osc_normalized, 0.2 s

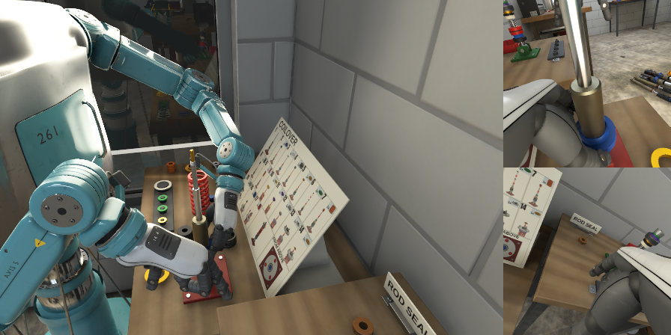R 439 -220 920, 0 14 -99, 100 -4 0, 72, tips 15 -12 123, 16 105 124, 6 44 74. L 403 -17 804, -46 -25 -85, -48 88 0, 34, tips 15 -13 125, 15 -80 125, 7 -43 71. Base. Camera 573 -535 1329, -10 85 -51, 99 12 0

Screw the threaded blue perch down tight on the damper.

[0.000, 0.000, 0.000, 0.000, 0.000, 0.000, -0.49, 0.000, 0.000, 0.000, 0.000, 0.000, 0.000, 0.000, 0.000, 0.000, 0.000, 0.000, 0.000, 0.000, 0.000, -0.146, 0.61, 0.000, -0.019, -0.007, 0.002, 0.018, -0.007, 0.000, -0.001, -0.016, 0.000, 0.000, 0.000]
